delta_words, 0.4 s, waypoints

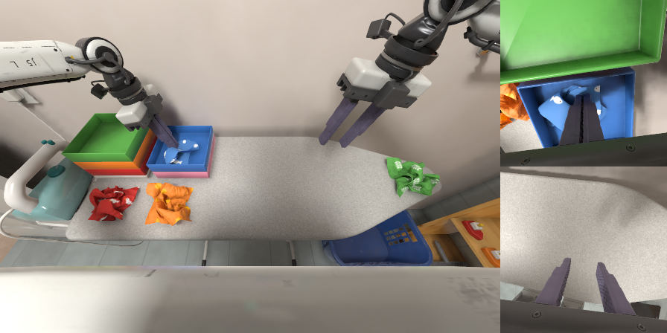R 206 295 287, -17 99 0, 99 17 0, 45. L -248 400 367, 21 98 -3, 1 3 100, 2. Base. Head 0 55. Camera 1345, 0 82 57, 100 0 0

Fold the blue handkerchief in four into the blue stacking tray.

R right 0 L up 14 tipnear 1 tipleft 1 open 19 B500500500 E500500
